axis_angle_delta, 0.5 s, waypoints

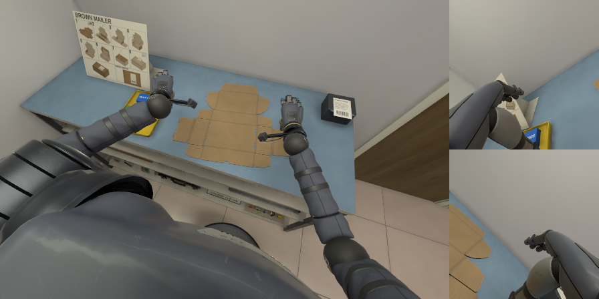R 651 26 915, 62 12 -78, 72 32 62, 96, tips 15 -12 123, 21 106 124, 4 106 125, -13 107 122, -28 104 102. L 519 481 961, 37 40 -84, -76 -39 -52, 96, tips 15 12 123, 21 -106 124, 4 -106 125, -13 -107 122, -28 -104 102. Base. Head 26 60. Camera 110 29 1465, 45 22 -87, 44 -90 0

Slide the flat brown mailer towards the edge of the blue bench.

right position: -0.1 -0.1 -0.5; rotation: -0.44 0.90 0.00 2.5; thumb: 0.0 0.0 0.0; ring: 0.0 0.0 0.0
left position: 0.3 -5.5 -5.1; rotation: 0.46 -0.65 -0.60 5.9
